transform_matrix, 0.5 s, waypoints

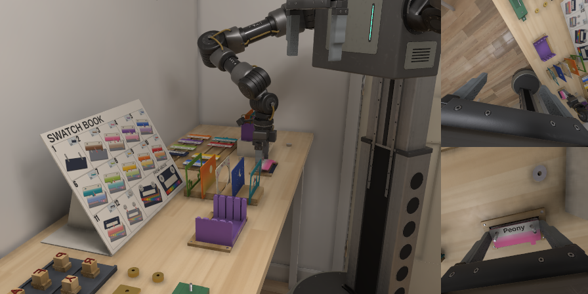R 322 -171 27, 0 0 -100, -69 -72 0, 100. L 551 350 440, 0 0 -100, 0 -100 0, 110. Base. Camera 1027 947 494, -42 -86 -30, -90 44 0
right matrix: 0.723 -0.691 -0.002 0.322 -0.691 -0.723 -0.002 -0.171 0.000 0.003 -1.000 0.027; gripper: 0.100
left matrix: 1.000 0.000 -0.001 0.551 0.000 -1.000 -0.001 0.350 -0.001 0.001 -1.000 0.440; gripper: 0.110
base: 0.000 0.000 0.000

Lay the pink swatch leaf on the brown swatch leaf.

right matrix: 0.723 -0.691 -0.001 0.322 -0.691 -0.723 -0.001 -0.170 0.000 0.002 -1.000 0.020; gripper: 0.110
left matrix: 1.000 -0.001 -0.001 0.551 -0.001 -1.000 -0.001 0.350 -0.001 0.001 -1.000 0.440
